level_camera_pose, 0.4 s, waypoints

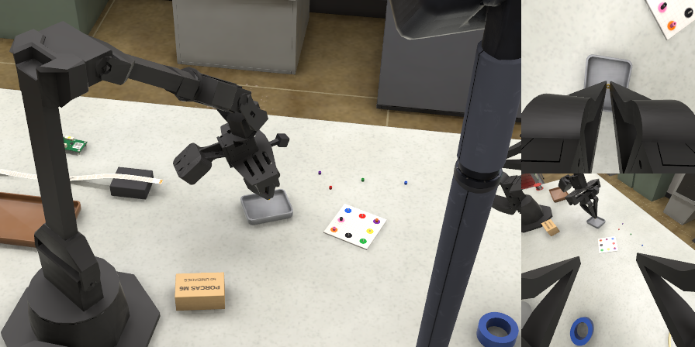R 297 772 871, -66 58 48, 59 0 81, 66. L 2 928 1012, 24 97 7, 34 -1 -94, 4. Camera 967, 0 66 75, 100 1 0
R574693468434558548559500581066 L501732503524597507534499406004

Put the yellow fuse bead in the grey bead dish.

L501736503525596508534499406000
